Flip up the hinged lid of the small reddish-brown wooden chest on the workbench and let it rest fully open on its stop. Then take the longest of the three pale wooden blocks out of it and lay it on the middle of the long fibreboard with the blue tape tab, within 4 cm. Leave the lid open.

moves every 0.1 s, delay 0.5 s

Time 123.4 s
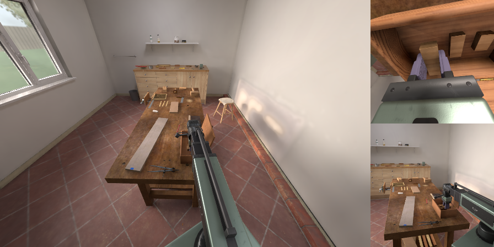C535 R513657399500600500495500600029e516609374

hold
R499501501500499500500
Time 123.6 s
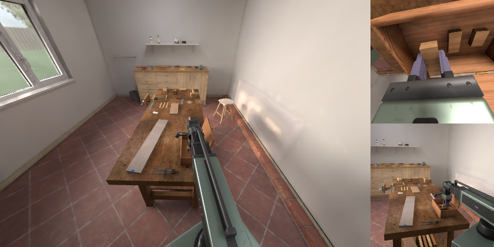C535 R513657399500600500495500600029e516609374

R491500505500495500500
R481500509500491500500
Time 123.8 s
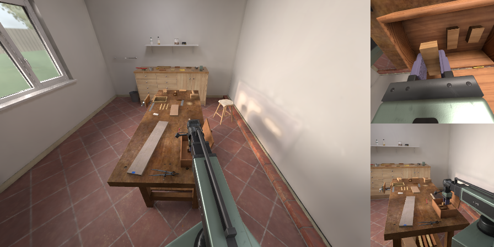C535 R513657399500600500495500600029e516609374

R472500513500487500500
R467500516500484500500
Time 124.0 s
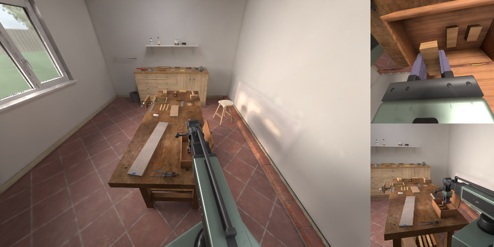C535 R513657399500600500495500600029e516608374

R465500517500483500500
R465500517500483500500
